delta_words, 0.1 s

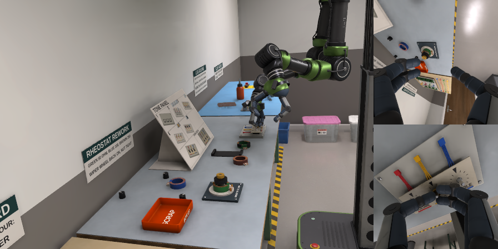R 323 541 1724, 2 100 1, 65 -2 76, 0, tips 0 -8 128, 12 10 131, -12 7 130. L 258 343 1197, -41 87 -28, 83 23 -52, 56, tips 0 37 134, 12 -36 136, -12 -36 136. Base. Camera 572, -2 28 96, 100 9 0

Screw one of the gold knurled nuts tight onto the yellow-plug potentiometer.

R down 1 cw 25 tipleft 1t500503498i500496498m500498499 L right 0 close 1t500499500i500500500m500500500 B500500500
